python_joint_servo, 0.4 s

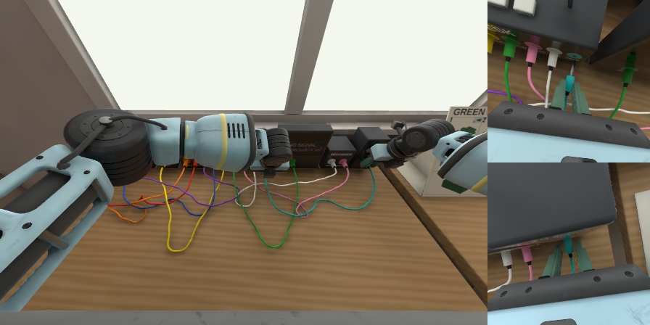R joints 99 63 -79 82 75 -63 21, 614 -466 59, 40 0 -92, 0 -100 0, 26. L joints 118 -3 -107 75 71 -70 84, 578 -76 59, 42 0 -91, 0 -100 0, 13. Torso joints 414. Base. Head 0 46. Camera 191 0 502, 70 0 -72, 0 -100 0
right.servo_j([1.736, 1.102, -1.386, 1.434, 1.312, -1.098, 0.368])
right.gripper.move(0.026)
left.servo_j([2.056, -0.053, -1.866, 1.304, 1.231, -1.223, 1.474])
left.gripper.move(0.013)
torso.move(0.414)
base.move(0.000, 0.000, 0.000)
head.move(0.000, 0.798)

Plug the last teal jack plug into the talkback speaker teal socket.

right.servo_j([1.769, 1.197, -1.353, 1.582, 1.319, -1.170, 0.412])
left.servo_j([2.046, -0.052, -1.856, 1.263, 1.242, -1.210, 1.432])
left.gripper.move(0.000)
